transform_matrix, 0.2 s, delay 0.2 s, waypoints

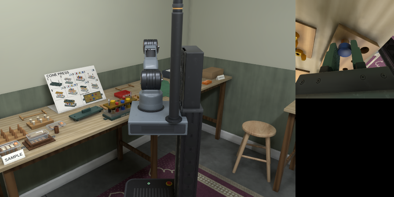R 64 -522 55, 0 0 -100, -97 26 0, 26. Base. Camera 59 1339 733, 1 -93 -35, -100 -1 -1
matrix: -0.260 -0.965 0.001 0.064 -0.965 0.260 -0.002 -0.522 0.002 -0.002 -1.000 0.055; gripper: 0.026
base: 0.000 0.000 0.000

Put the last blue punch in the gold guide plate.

matrix: -0.274 -0.962 0.004 0.064 -0.962 0.274 0.000 -0.521 -0.001 -0.004 -1.000 0.072; gripper: 0.000
base: -0.001 0.000 0.000
